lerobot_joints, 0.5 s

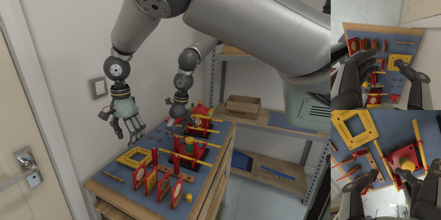R joints 106 -4 -109 92 -70 7 -65, 491 88 173, 14 1 -99, -34 -94 -5, 43, tips 0 -31 145, 23 100 132, 0 30 147, -23 100 131. L joints 126 39 -133 94 -69 25 -40, 568 308 249, 0 0 -100, 100 0 0, 45, tips 0 32 145, 23 -30 147, 0 -30 147, -23 -30 147. Torso joints 790. Base. Camera 188 670 556, 48 -79 -39, -86 -51 -5
{"right_j1.pos": 105.5, "right_j2.pos": -3.7, "right_j3.pos": -108.8, "right_j4.pos": 91.9, "right_j5.pos": -70.0, "right_j6.pos": 6.6, "right_j7.pos": -64.5, "right_grip.pos": 34, "right_thumb_x.pos": 0.0, "right_thumb_y.pos": -31.2, "right_thumb_z.pos": 144.9, "right_index_x.pos": 23.0, "right_index_y.pos": 100.0, "right_index_z.pos": 131.6, "right_middle_x.pos": 0.0, "right_middle_y.pos": 29.5, "right_middle_z.pos": 146.6, "right_ring_x.pos": -23.0, "right_ring_y.pos": 99.7, "right_ring_z.pos": 131.5, "left_j1.pos": 125.7, "left_j2.pos": 39.0, "left_j3.pos": -133.4, "left_j4.pos": 94.4, "left_j5.pos": -68.9, "left_j6.pos": 25.0, "left_j7.pos": -40.1, "left_grip.pos": 36, "left_thumb_x.pos": 0.0, "left_thumb_y.pos": 32.5, "left_thumb_z.pos": 144.8, "left_index_x.pos": 23.0, "left_index_y.pos": -30.5, "left_index_z.pos": 146.5, "left_middle_x.pos": 0.0, "left_middle_y.pos": -30.5, "left_middle_z.pos": 146.5, "left_ring_x.pos": -23.0, "left_ring_y.pos": -30.5, "left_ring_z.pos": 146.5, "t1.pos": 790.0, "forward.pos": 0.0, "left.pos": 0.0, "turn_left.pos": 0.0}

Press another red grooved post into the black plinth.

{"right_j1.pos": 102.0, "right_j2.pos": -3.8, "right_j3.pos": -103.5, "right_j4.pos": 89.8, "right_j5.pos": -70.8, "right_j6.pos": 7.1, "right_j7.pos": -30.9, "right_grip.pos": 36, "right_thumb_x.pos": 0.0, "right_thumb_y.pos": -32.2, "right_thumb_z.pos": 145.0, "right_index_x.pos": 23.0, "right_index_y.pos": 103.2, "right_index_z.pos": 128.2, "right_middle_x.pos": 0.0, "right_middle_y.pos": 30.0, "right_middle_z.pos": 146.7, "right_ring_x.pos": -23.0, "right_ring_y.pos": 102.4, "right_ring_z.pos": 129.3, "left_j1.pos": 125.5, "left_j2.pos": 39.0, "left_j3.pos": -133.4, "left_j4.pos": 94.4, "left_j5.pos": -68.8, "left_j6.pos": 24.9, "left_j7.pos": -40.1, "left_grip.pos": 36, "left_thumb_x.pos": 0.0, "left_thumb_y.pos": 31.8, "left_thumb_z.pos": 144.5, "left_index_x.pos": 23.0, "left_index_y.pos": -30.8, "left_index_z.pos": 146.6, "left_middle_x.pos": 0.0, "left_middle_y.pos": -30.8, "left_middle_z.pos": 146.6, "left_ring_x.pos": -23.0, "left_ring_y.pos": -30.8, "left_ring_z.pos": 146.6, "t1.pos": 791.1, "forward.pos": -0.2, "left.pos": 0.1, "turn_left.pos": 0.0}
